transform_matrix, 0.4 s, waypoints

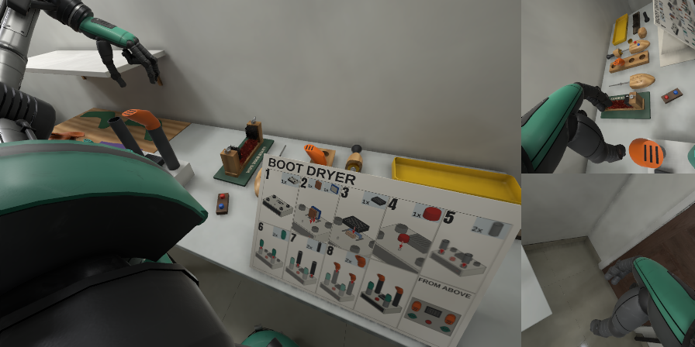R 437 -397 234, -1 1 -100, 82 -57 -1, 68, tips 15 5 124, 23 88 126, 6 88 125, -10 40 66, -21 39 60. L 257 690 385, 2 1 -100, -80 61 -1, 65, tips 15 -7 125, 24 -87 126, 6 -87 126, -10 -39 65, -21 -39 59. Base. Head 46 38. Camera 117 62 534, 46 57 -68, 71 -69 -10
right matrix: 0.575 0.818 -0.007 0.437 0.818 -0.575 0.006 -0.397 0.001 -0.009 -1.000 0.234; gripper: 0.068; thumb: 0.015 0.005 0.124; index: 0.023 0.088 0.126; middle: 0.006 0.088 0.125; ring: -0.010 0.040 0.066; little: -0.021 0.039 0.060
left matrix: -0.606 -0.795 0.020 0.257 -0.795 0.606 0.012 0.690 -0.022 -0.009 -1.000 0.385; gripper: 0.065; thumb: 0.015 -0.007 0.125; index: 0.024 -0.087 0.126; middle: 0.006 -0.087 0.126; ring: -0.010 -0.039 0.065; little: -0.021 -0.039 0.059
base: 0.000 0.000 0.000
head: 0.803 0.665

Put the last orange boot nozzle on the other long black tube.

right matrix: 0.575 0.818 -0.006 0.437 0.818 -0.575 0.006 -0.397 0.001 -0.009 -1.000 0.234; index: 0.023 0.089 0.126
left matrix: -0.393 -0.919 0.013 0.367 -0.919 0.393 0.007 0.593 -0.011 -0.010 -1.000 0.323; thumb: 0.015 -0.006 0.125
head: 0.802 0.664
